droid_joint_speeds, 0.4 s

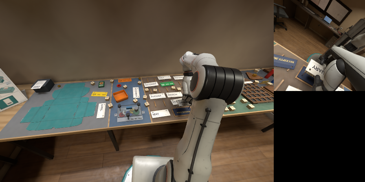R joints 14 27 85 -62 128 114, 501 -196 874, -1 -4 -100, -99 -14 1, 30, tips 23 32 157, 24 102 158, 9 64 89, -14 61 79, -32 59 72. Torso joints 362. Base. Camera 24 159 1433, 72 2 -69, 3 -100 0

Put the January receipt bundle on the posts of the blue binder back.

[0.01, 0.02, 0.01, 0.02, -0.04, 0.02, 0.89, 0.000, 0.000, 0.000, 0.000, 0.000, 0.000, 0.000, 0.000, 0.000, 0.000, 0.000, 0.000, 0.000, 0.000, 0.000, 0.000, 0.000, 0.000, 0.000]
